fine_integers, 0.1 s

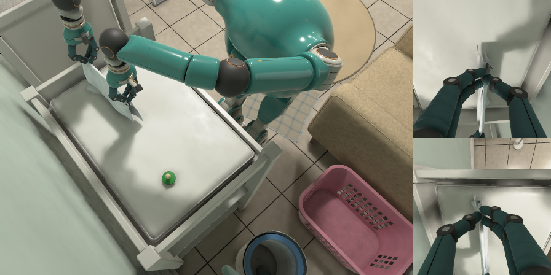R 573 -326 1025, 14 -1 -99, -99 -6 -14, 0, tips 0 -9 145, 12 4 146, -12 4 147. L 558 -119 1025, 12 -4 -99, 99 7 12, 0, tips 0 10 145, 12 -2 146, -12 -3 147. Camera 686 422 1837, -26 -30 -92, -76 65 0
57296,-32616,102536,-22235,20873,-1605,0,0,-898,14495,1151,388,14618,-1152,353,14706,55785,-11862,102510,20699,22039,861,0,0,970,14528,1152,-187,14640,-1151,-281,14713

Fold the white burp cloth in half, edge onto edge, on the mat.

54466,-32834,100098,-22413,21049,-1227,0,0,350,13928,1152,-553,14167,-1152,-754,14201,52943,-12053,100123,20873,22338,604,0,0,-399,13940,1152,787,14183,-1152,865,14205
